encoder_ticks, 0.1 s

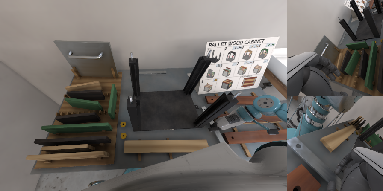R joints 124 118 -145 112 106 -63 -97, 222 -412 9, 0 0 -100, 11 99 0, 11, tips 17 28 108, 18 63 109, 6 45 63. L joints 57 99 -28 103 125 -78 -40, 402 437 341, 1 0 -100, -64 77 0, 37, tips 15 -21 124, 24 -73 126, 6 -73 125. Torso joints 239. Base. Head -16 56. Camera 165 -20 553, 54 -15 -82, -27 -96 0
3462,3393,402,3327,3257,1331,943,11,17,28,108,18,63,109,6,45,63,2692,3180,1732,3221,3467,1165,1589,37,15,-21,124,24,-73,126,6,-73,125,239,0,0,2048,1868,2680

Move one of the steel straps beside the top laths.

3461,3396,401,3329,3255,1336,944,0,18,38,103,19,52,103,6,45,63,2692,3180,1732,3221,3468,1166,1588,38,16,-21,124,24,-73,125,6,-73,125,239,0,0,2048,1869,2680
